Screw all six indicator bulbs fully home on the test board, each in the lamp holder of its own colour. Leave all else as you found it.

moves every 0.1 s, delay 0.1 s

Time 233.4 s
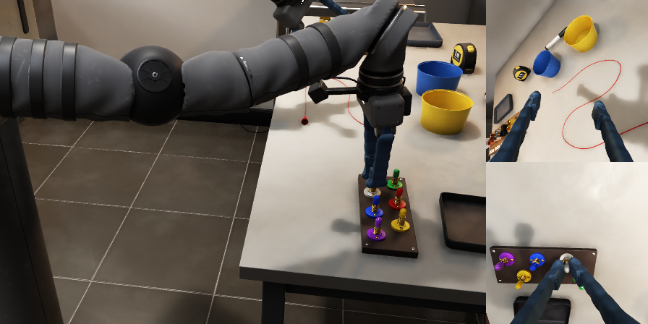C532 R555628438509600502517497599008e471571410 L558605534574567509447565446090e458567593

R500500501507568501500
R500500501507568501500
R500500500506569501500
R500500500506569501500e500500499
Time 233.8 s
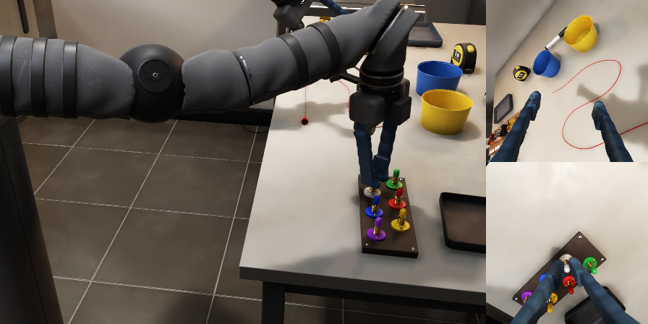C532 R555628438508600502578492562008e471572410 L558605534574567509447565446090e458567593

R500500500506565501510
R500500500504545500508
R500500500502523500500
hold
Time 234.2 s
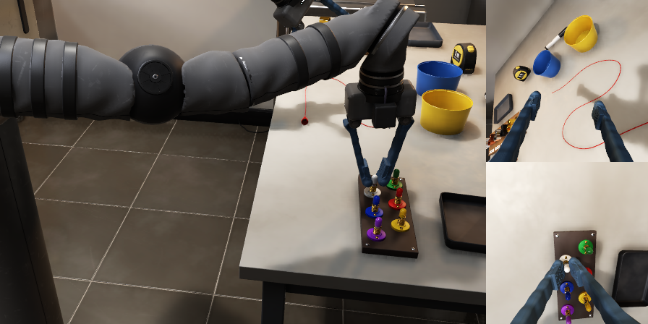C532 R555628439509600502599492488018e471572410 L558605534574567509447565446090e458567593

R501501499500497500500
R501500500498477500500
R500500500496455499500
R500500500495439499500
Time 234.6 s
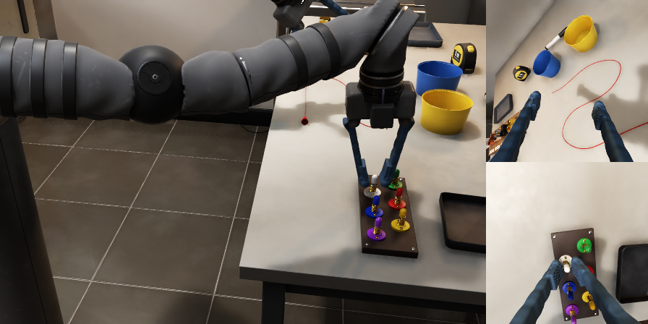C532 R555628438508600502599492492016e471572411 L558605534574567509447565446090e458567593

R500501499495433498500
R500500500495432499500
R500500500494431498500
R500500500494431498500
